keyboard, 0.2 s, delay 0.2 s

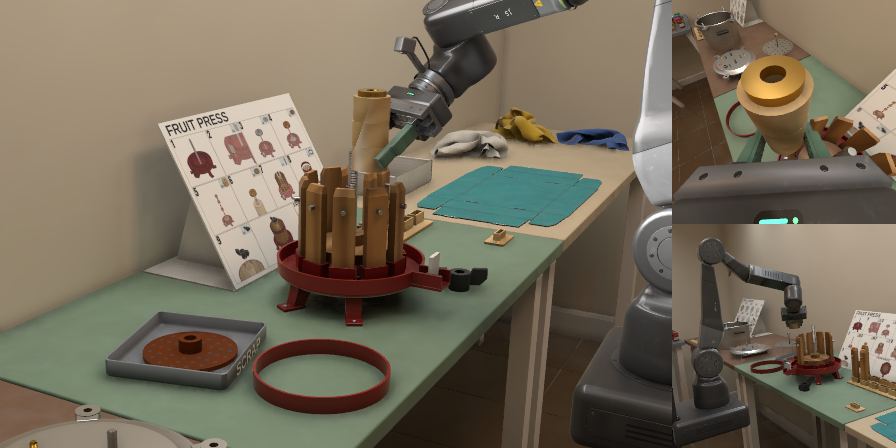R 59 286 1345, -65 62 -45, -57 0 82, 50. Base. Camera 542, 1 28 96, 100 -2 0

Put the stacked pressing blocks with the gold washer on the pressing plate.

> a7 r14 w28 q3 x10
